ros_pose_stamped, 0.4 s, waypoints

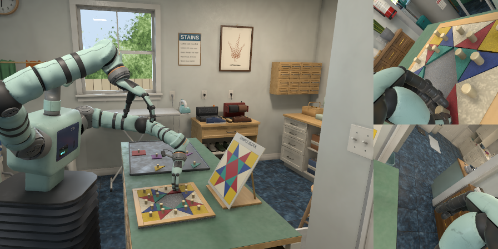R 499 -310 1286, 0 0 -100, 94 -34 0, 81, tips 13 -10 103, 18 89 104, 3 90 105. L 581 -26 918, 1 -8 -100, -6 99 -8, 6, tips 13 -30 104, 20 -48 105, 5 -49 105. Base. Camera 693 -1074 1447, -6 97 -23, 100 7 1
right_pose: {position: {x: 0.4989, y: -0.3101, z: 1.2862}, orientation: {x: -0.820, y: -0.573, z: -0.003, w: 0.001}}
right_gripper: {position: 0.0806}
right_thumb: {thumb_x: 0.0126, thumb_y: -0.0104, thumb_z: 0.1033}
right_index: {index_x: 0.0178, index_y: 0.0890, index_z: 0.1043}
right_middle: {middle_x: 0.0034, middle_y: 0.0896, middle_z: 0.1053}
left_pose: {position: {x: 0.5812, y: -0.0260, z: 0.9183}, orientation: {x: -0.029, y: 0.999, z: -0.041, w: 0.005}}
left_gripper: {position: 0.0062}
left_thumb: {thumb_x: 0.0131, thumb_y: -0.0295, thumb_z: 0.1043}
left_index: {index_x: 0.0201, index_y: -0.0478, index_z: 0.1052}
left_middle: {middle_x: 0.0054, middle_y: -0.0489, middle_z: 0.1054}
base: {forward: 0.0000, left: 0.0000, turn_left: 0.000}

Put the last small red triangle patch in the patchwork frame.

right_pose: {position: {x: 0.4989, y: -0.3100, z: 1.2863}, orientation: {x: -0.820, y: -0.573, z: -0.002, w: 0.000}}
right_thumb: {thumb_x: 0.0126, thumb_y: -0.0103, thumb_z: 0.1033}
left_pose: {position: {x: 0.5814, y: -0.0256, z: 0.9184}, orientation: {x: -0.029, y: 0.999, z: -0.041, w: 0.005}}
left_gripper: {position: 0.0103}
left_thumb: {thumb_x: 0.0131, thumb_y: -0.0269, thumb_z: 0.1043}
left_index: {index_x: 0.0201, index_y: -0.0505, index_z: 0.1052}
left_middle: {middle_x: 0.0054, middle_y: -0.0514, middle_z: 0.1054}
